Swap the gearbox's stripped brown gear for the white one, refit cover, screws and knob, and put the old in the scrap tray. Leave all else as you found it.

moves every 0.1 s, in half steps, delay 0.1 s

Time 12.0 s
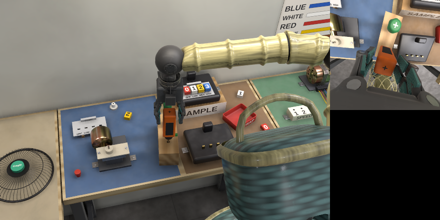C546 R506728461500600500600500505060e626657456

hold
hold
R498500499500500500460
R498500499500500500460
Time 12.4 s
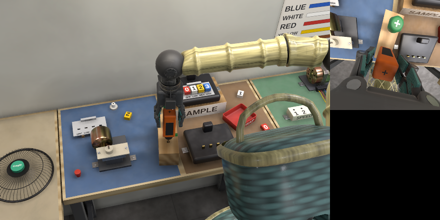C546 R506729461500600500600500505060e626658456

R500500500500500500460
R500500500500500500490
R500500500500500500490
R500500500500500500490
hold
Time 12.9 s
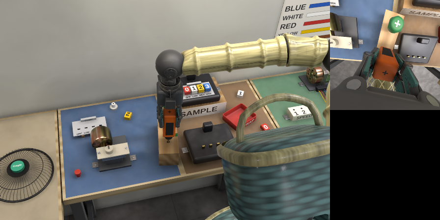C546 R506729461500600500600500505042e626658456

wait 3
R498480499
R498458499
R501428498
R499406498
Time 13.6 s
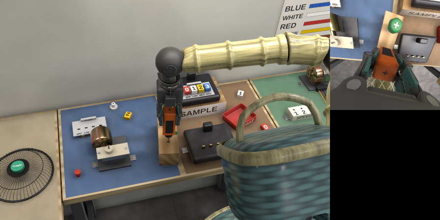C546 R506724461500600499600500505042e626654454

R492406498502490501500e495466488
R485424496500480500500
R476456496500472500500
R472480497500466500500
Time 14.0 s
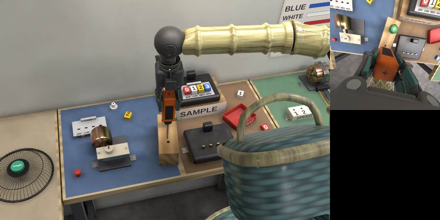C546 R504706460500600500599500514042e624648453

R472494495500462500500
R472496495500462500500
R472496495500462500500
R471496492500462500500
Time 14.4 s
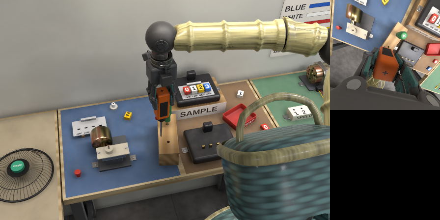C546 R498705460500600500591500541042e618649454

R471496492502464501500e473514509
R472496495502464501500e473516509
R472496495500464500500e473512508
R472496495500462500500e472508505
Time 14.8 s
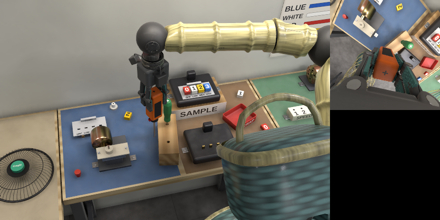C546 R492704458500600501576500565042e612652456

R470496494500462500500e474508506
R471496492500464500500e474508506
R473496493500464500500e474508506
R472498495500462500500e474506504
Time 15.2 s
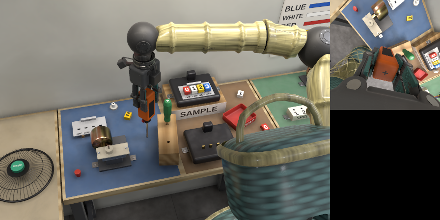C546 R486704457500600501555500583042e606654457

R472496495500462500500e474508504
R472496495500464500500
R473496493499464502500
R471496492499462502500
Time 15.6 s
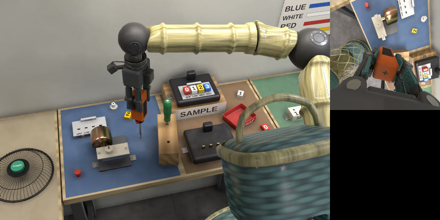C546 R480704456500600500530500595042e600656458

R472496495500462500500
R472496495500464500500
R471496492500464500500
R472498495502462501500
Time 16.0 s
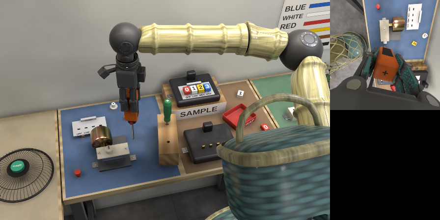C546 R474704455499600500502500600042e594657458

R474510495502464501500
R477520494500470500500
R486530496500482500500
R494532498500492500500
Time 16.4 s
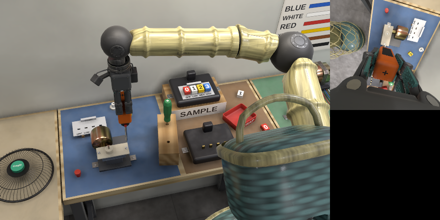C546 R469707454499600500478499598042e589660459

R501520498
R501504498
hold
hold
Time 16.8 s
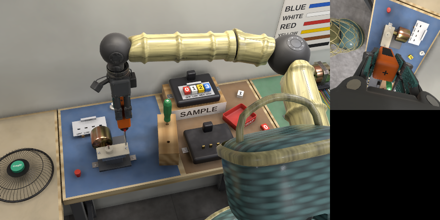C546 R469711454499600500476499597042e589661460

R500498500
hold
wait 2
R500506500500498500500e497510503
R498514501502498499500e499512504
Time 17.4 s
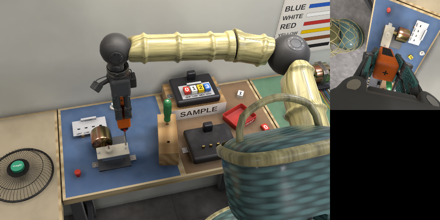C546 R469711454499600501476499597042e589662460

R498520501
R500518500
R501516498
R500522500
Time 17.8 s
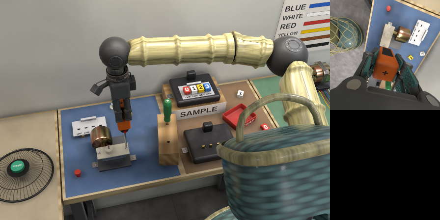C546 R469714454499600502476498597042e589663460

R499524502
hold
hold
hold
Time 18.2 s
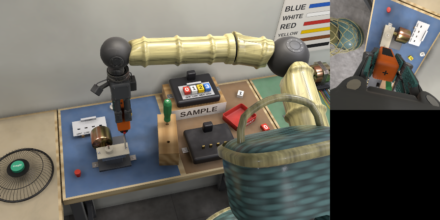C546 R468714454499600501476499597042e589664460

hold
R498524501500498500500
hold
hold
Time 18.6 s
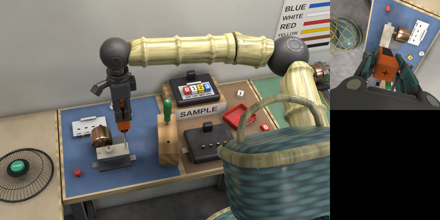C546 R468713454498600502475498597042e589664460

hold
hold
hold
R501524502
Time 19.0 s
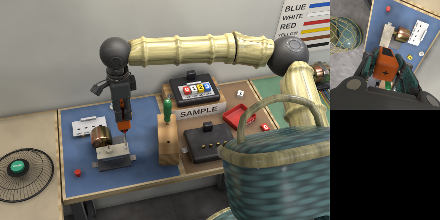C546 R468713454498600502475498597042e589664460

hold
hold
hold
R501524502
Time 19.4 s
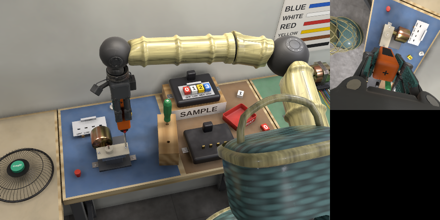C546 R468713454499600502475498597042e589663460

hold
R498524501
hold
hold
